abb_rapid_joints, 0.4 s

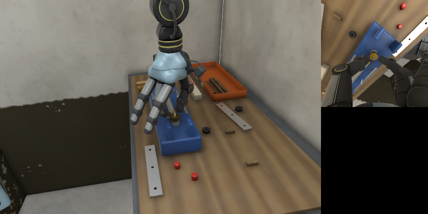R joints -19 30 -36 120 28 38 145, 593 -100 119, 0 0 -100, -100 2 0, 24, tips 0 -25 176, 30 121 160, 0 23 177, -30 121 160. Torso joints 497. Camera 196 -490 455, 57 65 -50, 72 -69 -7
MoveAbsJ [-19.2,30.4,-35.8,120.2,28.5,38.1,145.5], vmax, fine, tool0;
g_MoveTo 23.8;
Set_thumb [0.0,-24.6,175.6];
Set_index [30.3,120.7,160.1];
Set_middle [0.0,22.6,177.5];
Set_ring [-30.3,120.7,160.1];
Set_torso [497.3];

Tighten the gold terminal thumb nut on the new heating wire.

MoveAbsJ [-9.8,27.9,-24.4,119.9,19.2,36.1,106.9], vmax, fine, tool0;
g_MoveTo 33.1;
Set_thumb [0.0,-29.1,175.8];
Set_index [30.3,124.4,157.0];
Set_middle [0.0,26.9,178.0];
Set_ring [-30.3,124.3,157.1];
